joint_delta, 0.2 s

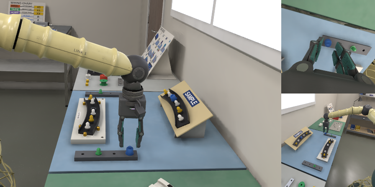R joints 114 25 50 71 -59 -72 -73, 923 -182 927, -1 0 -100, -95 -30 1, 40. Torso joints 573. Camera 1125 -989 1391, -20 92 -35, 97 23 6

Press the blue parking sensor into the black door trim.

R491498492503494519503500
